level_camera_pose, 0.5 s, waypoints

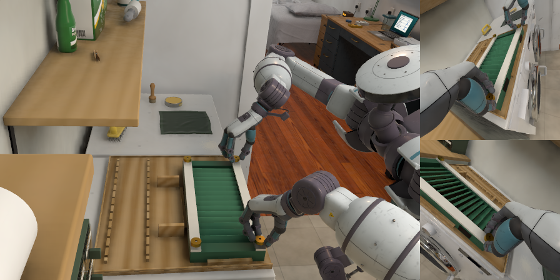R 146 743 1254, -3 100 -1, -95 -3 -31, 20, tips 21 36 153, 34 76 155, 9 77 154. L 191 743 842, -3 100 1, 76 3 -65, 19, tips 22 -39 153, 34 -77 153, 9 -79 154. Base. Camera 825, 3 48 88, 100 -7 0
R536686564497600499405497469020t500500500i500500500m500500500 L548686461497600501576503435019t500500500i500500500m500500500 B500500500

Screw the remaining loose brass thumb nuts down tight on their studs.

R537686563497600502410496544004t502506499i499497499m500497499 L547686461500600504516504401003t500492498i500502499m500502499
